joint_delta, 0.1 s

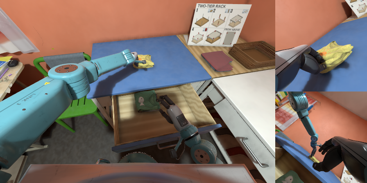R joints -27 17 -14 137 46 -7 -39, 377 -106 871, 71 39 -59, 54 24 81, 43, tips 15 18 124, 21 76 126, 4 75 125. L joints 83 -1 -94 37 40 -35 71, 738 5 813, 22 -21 -95, -98 -3 -22, 0, tips 17 -41 123, 22 -56 125, 4 -53 124. Torso joints 246. Base. Head 0 55. Camera 165 0 1289, 57 0 -82, 0 -100 0

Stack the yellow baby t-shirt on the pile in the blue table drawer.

R528493524508501418521501t500499501i500501500m500501500 L499522498542480486525500t503471485i498521490m501508496 B500500500
